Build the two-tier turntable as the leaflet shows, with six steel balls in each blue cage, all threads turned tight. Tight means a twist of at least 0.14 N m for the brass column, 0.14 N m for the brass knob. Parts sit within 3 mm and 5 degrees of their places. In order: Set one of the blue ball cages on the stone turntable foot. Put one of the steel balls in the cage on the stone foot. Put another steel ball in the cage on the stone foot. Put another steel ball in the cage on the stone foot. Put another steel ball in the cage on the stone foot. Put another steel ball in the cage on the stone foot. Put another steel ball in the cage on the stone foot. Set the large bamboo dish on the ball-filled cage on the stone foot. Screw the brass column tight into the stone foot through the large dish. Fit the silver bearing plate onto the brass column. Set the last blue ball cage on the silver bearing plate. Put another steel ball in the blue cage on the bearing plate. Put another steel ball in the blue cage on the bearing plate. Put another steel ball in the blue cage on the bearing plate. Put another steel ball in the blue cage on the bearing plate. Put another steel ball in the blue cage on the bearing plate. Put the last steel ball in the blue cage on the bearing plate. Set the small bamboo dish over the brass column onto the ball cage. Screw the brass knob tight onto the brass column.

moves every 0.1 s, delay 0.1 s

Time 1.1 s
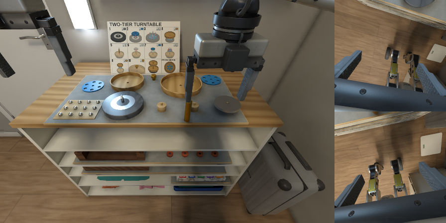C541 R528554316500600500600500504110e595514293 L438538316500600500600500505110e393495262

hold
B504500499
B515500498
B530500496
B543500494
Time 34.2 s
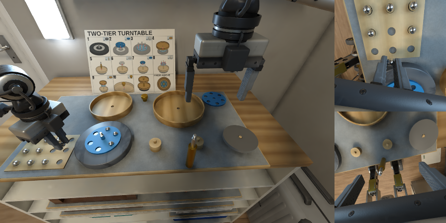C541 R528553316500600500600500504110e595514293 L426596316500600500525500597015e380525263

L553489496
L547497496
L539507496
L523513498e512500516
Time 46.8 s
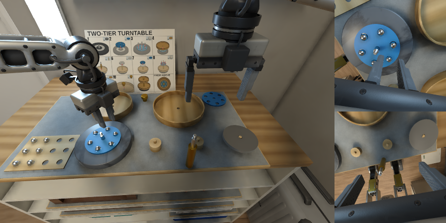C541 R528554316500600500600500504110e595514293 L458587335499600500558500582030e404519289

L542497533500518499500
L543497534500518499500
L543497534501518500500
L541499533501518500500
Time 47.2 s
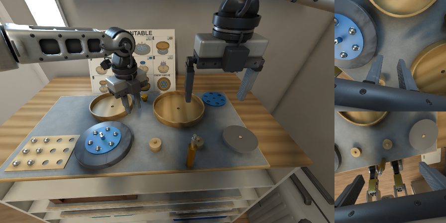C541 R528554316500600500600500504110e595514293 L479586351500600500579500561030e425522299

L538503531501518500500
L528513523501517500500
L517522514501515500500
L506523507501510500500
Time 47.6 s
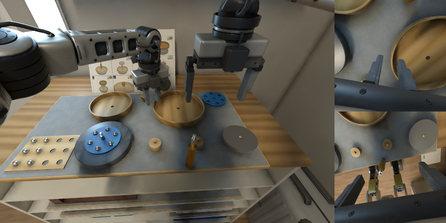C541 R528554316500600500600500504110e595514293 L490592359500600500591500540030e444529303

L501517503
L499509501
L500503500
hold
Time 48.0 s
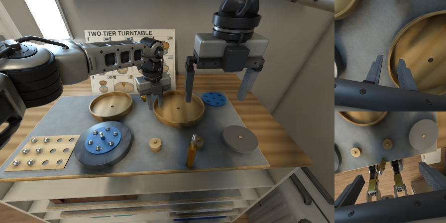C541 R528554316500600500600500504110e595514293 L490595359500600500592500539030e445532303

hold
L498502502500501500500
L498505504500503500500
L497510506499505500500
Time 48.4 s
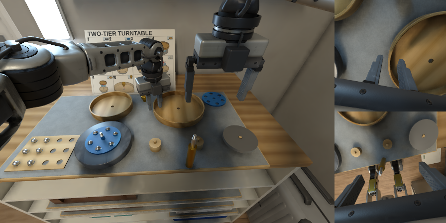C541 R528554316500600500600500504110e595514293 L489597360500600500593500536030e445532303

L497513506499505500500
L498516504500503500500
L500517502
L500514500
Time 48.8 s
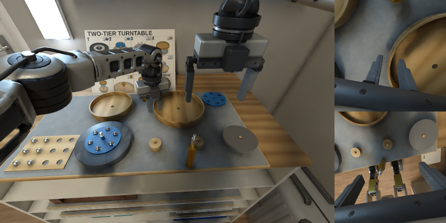C541 R528554316500600500600500504110e595514293 L488603362500600500595500533030e448537303

L500510500
L499506500
hold
hold
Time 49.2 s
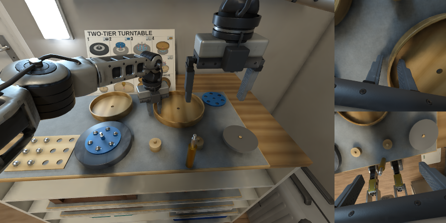C541 R528554316500600500600500504110e595514293 L488606362500600500595500533030e448538303

L500500500500500500470
hold
hold
hold
hold
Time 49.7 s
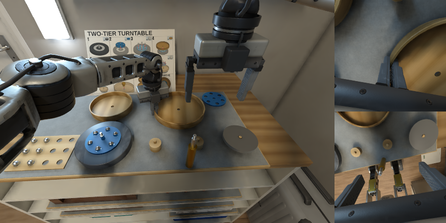C541 R528554316500600500600500504110e595514293 L488606362500600500594500533004e448538303

hold
L500493500
L499486499
L493476495
L484471489500501499500
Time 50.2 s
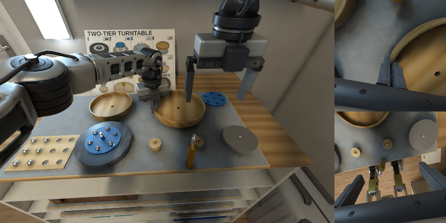C541 R528554316500600500600500504110e595514293 L486599360499600500595501532004e445535303

L471475481
L463483474500501499500
L458488471500501499500e444483485
L458489471500501499500e448485481
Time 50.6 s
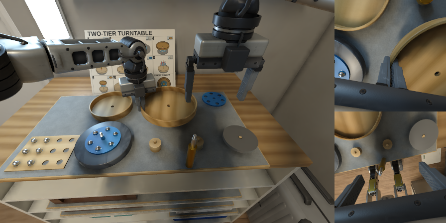C541 R528554316500600500600500504110e595514293 L473592351500600501595500531004e423526299

L458490471499501499500e452489478
L457491471
L457491471500501500500
L458490471500501500500
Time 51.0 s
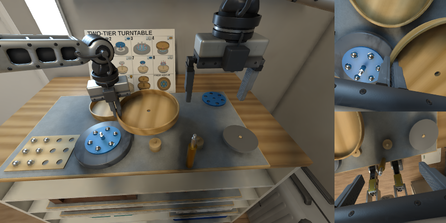C541 R528553316500600500600500504110e595514293 L452588337500600501596500529004e403522289

L458490471
L457490471499501499500
L457490471
L458491471500501500500e469501459
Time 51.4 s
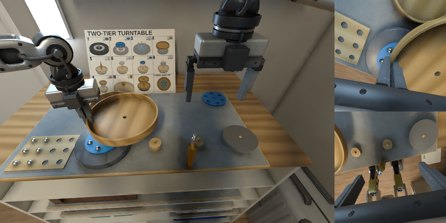C541 R528553316500600500600500504110e595514293 L436584326500600500596500528004e387523273

L462497474500501500500
L468504478
L481510488
L493511496
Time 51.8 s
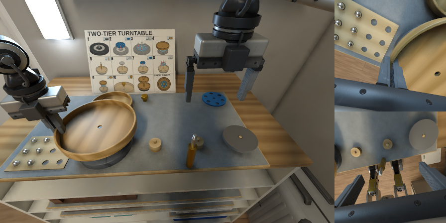C541 R528553316500600500600500504110e595514293 L423586317500600500596500527004e379525261

L500507500500501499500
L501502500
hold
hold
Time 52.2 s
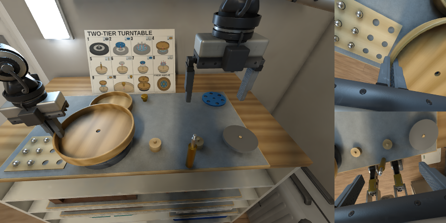C541 R528554316500600500600500504110e595514293 L423587317500600500597500526004e379526260

L500498503
L500497504
L500499504501500499500
L500501504
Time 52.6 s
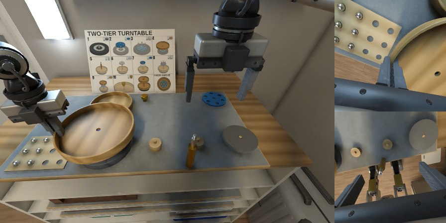C541 R528554316500600500600500504110e595514293 L423587319500600501597500526004e379526261

hold
hold
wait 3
L500502500
L499505499
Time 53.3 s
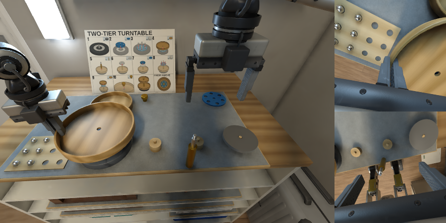C541 R528554316500600500600500504110e595514293 L423587319500600501597500526004e379526261

L499508499
L500509499
L501508500
L501507500
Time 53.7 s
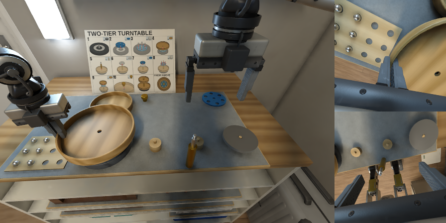C541 R528554316500600500600500504110e595514293 L423591319500600501597500526004e379527261

hold
L500501500
hold
hold
L500502500
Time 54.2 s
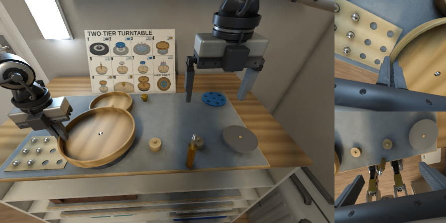C541 R528554316500600500600500504110e595514293 L423592319500600501597500526004e379528262

L500504500
L500506500
L501505500
L501503500
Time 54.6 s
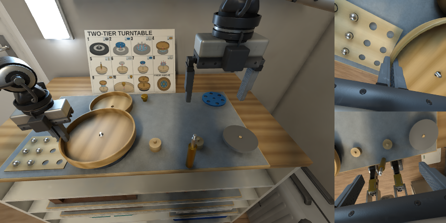C541 R528554316500600500600500504110e595514293 L423595319500600501597500526004e379528262

hold
hold
L500500500500500500516
hold
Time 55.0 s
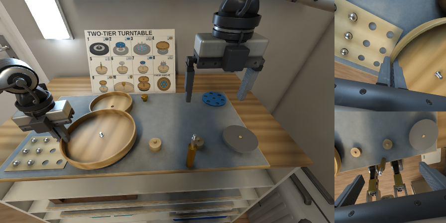C541 R528554316500600500600500504110e595514293 L423595319500600501597500526020e379528262

hold
hold
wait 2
L500495500
L500489500
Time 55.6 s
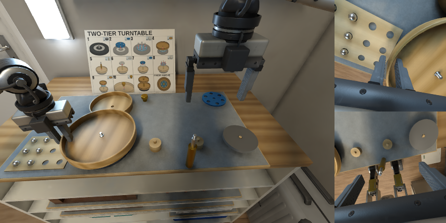C541 R528554316500600500600500504110e595514293 L423594319500600501597500526020e379528262

L500480500500499500500
L498472500499498500500e500489497
L492465501499497500500e499487494
L485463501500496500500
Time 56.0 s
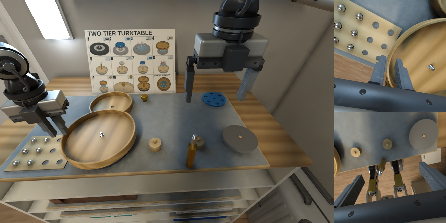C541 R528554316500600500600500504110e595514293 L421583319500600500596500529020e379524261

L480466501500496500500
L478473501499496500500
L483482501499497500500
L490490501
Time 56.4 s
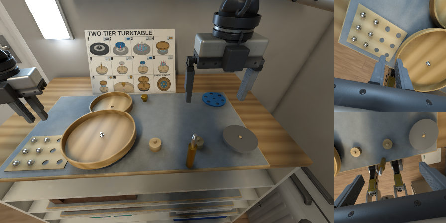C541 R528554316500600500600500504110e595514293 L413571320501600499594499534020e378523257

L495495501500499501500
hold
hold
hold
B499500505
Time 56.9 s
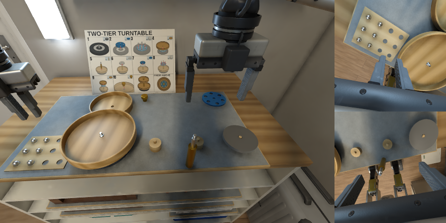C541 R528553316500600500600500504110e595514293 L412570320500600500594500535020e378522257

B499500518
B500500536
R498500500 L499501499 B500500551
B500500560
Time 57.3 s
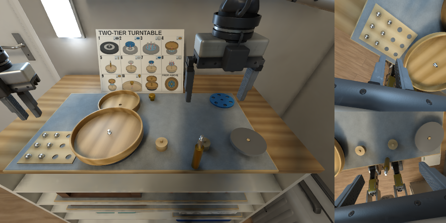C541 R528554316500600500600500504110e595514293 L412570320500600499594500535020e378522257

L499500499 B500500561
B500500555
B500500542
B500500524
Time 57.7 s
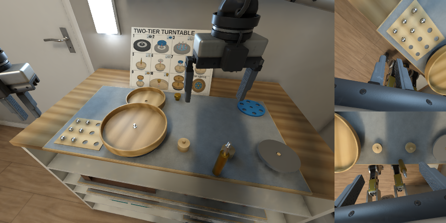C541 R528554316500600500600500504110e595514294 L412570320500600500594500535020e378523256

R501500500
R502500500 L502500501
hold
hold
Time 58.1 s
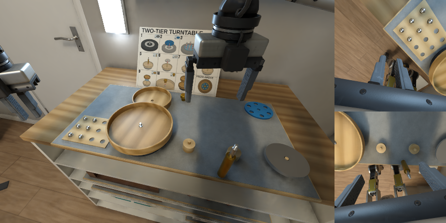C541 R528554316500600500600500504110e595514293 L412570320500600500594500535020e378522257

hold
R503502496500498500494
R506504491500496500476
R512508484500493500500
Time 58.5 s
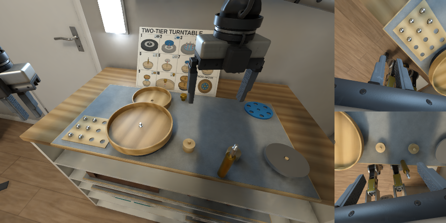C541 R530555313500600500600500508086e597515293 L412570320500600499594500535020e378522257

R517511477500490500479
R522515470500488500500
R523518467500487500483
R518520474499487500500
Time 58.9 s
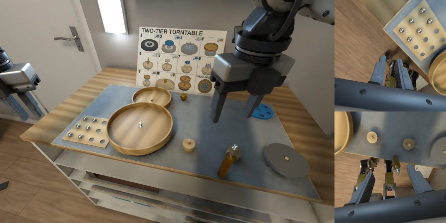C541 R539561301500600501597500526048e607519286 L412570320500600499594500535020e378522257

R511520485499489499500
R505517494499493499500
R501513498
R500507500
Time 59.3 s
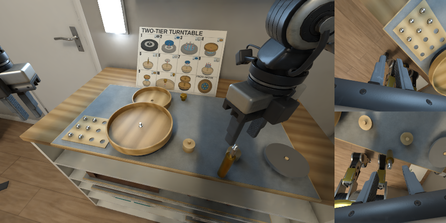C541 R541568298500600500594500534048e610524284 L412570320500600499594500535020e378522257

hold
hold
R500504499
R500510499501500501500e501502498
R500518500e504504497
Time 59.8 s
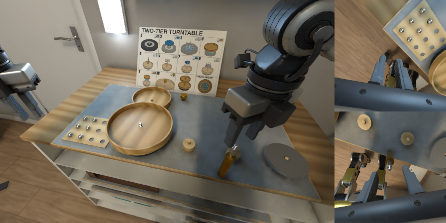C541 R541570298500600500594500534048e611525283 L412570320500600499594500535020e378522257

R500524500
R500528500
R500528500
R500528500
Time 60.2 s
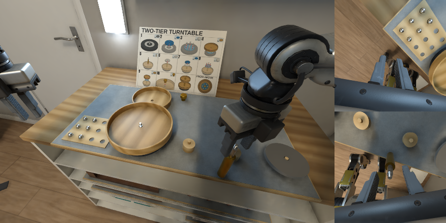C541 R541580298500600500594500534048e612529283 L412570320500600499594500535020e378522257

R500526500
R500520500
R500513500
R500507500
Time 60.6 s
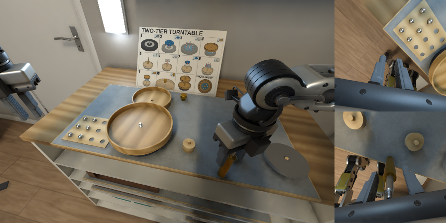C541 R541590298500600500594500534048e612533284 L412570320500600500594500535020e378522257

hold
R500500500
R500499500500500500463
hold
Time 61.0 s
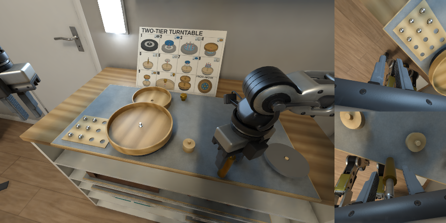C541 R541591298499600500594500534048e612534284 L412570320500600500594500535020e378522257

hold
hold
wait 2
R499494501
R498485501
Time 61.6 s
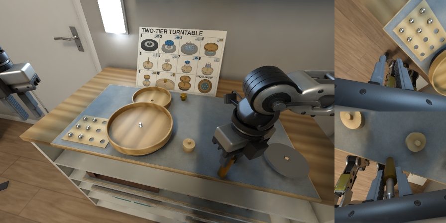C541 R541591298500600500594500534023e612533284 L412570320500600499594500535020e378522257

R490474506500498500500
R480467511500496500500
R469468518500496499500e470479525
R461473523500497499500
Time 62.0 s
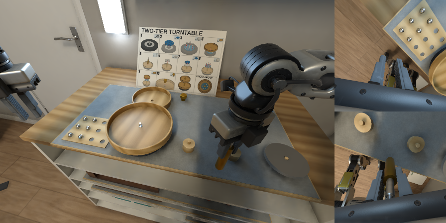C541 R535579301500600500593500538023e604527290 L412570320500600499594500535020e378522257

R456479526500497500500
R455483527500497501500
R454486527501497501500
R453488527
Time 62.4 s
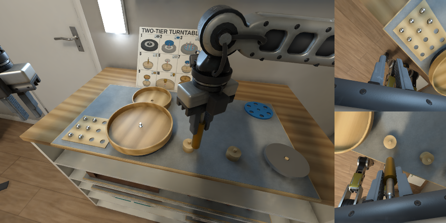C541 R516571313500600499591500541023e584522301 L412570320500600499594500535020e378522257

R453489527501498500500
R453491528500498500500
R453493529500498500500
R454496528501497500500
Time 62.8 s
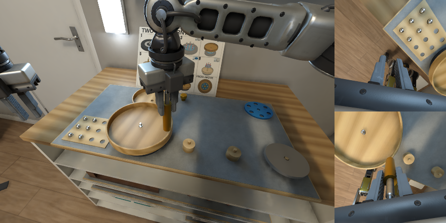C541 R496567324500600499590500544023e562520306 L412570320500600500594500535020e378522257

R458503526501496501500
R465510522501496501500
R479515514501497500500
R493515506
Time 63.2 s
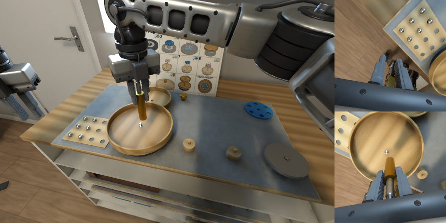C541 R479569334500600499587500549023e544523306 L412570320500600499594500535020e378522257

R500510502
hold
R501500500
hold
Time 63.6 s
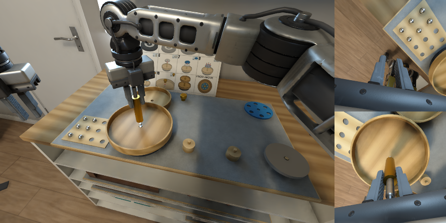C541 R479572335500600500587500550023e545524306 L412570320500600499594500535020e378522257

R501500500
R500502500
R500505499
R500507499
R501508499
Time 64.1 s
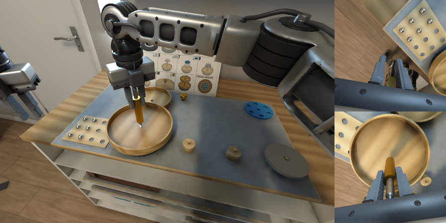C541 R479574334500600500587499550023e545525306 L412570320500600499594500535020e378522257

R500508499
R500506500
R500504500
hold
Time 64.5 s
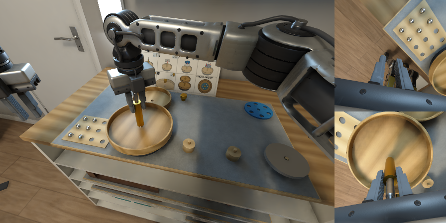C541 R479577334500600500587500550023e545526307 L412570320500600499594500535020e378522257

hold
R500500500500522500500
R501500500500545500500e501494499
R501500500500555500500
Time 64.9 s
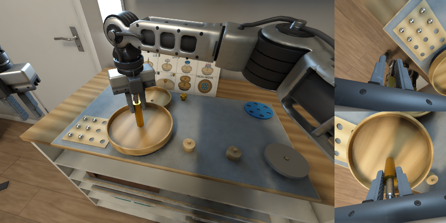C541 R479577334500600500598500520023e545525307 L412570320500600499594500535020e378522257

R501500501500556500500
R501500501501556500500
R501500501501555500500
R501500501500555500500
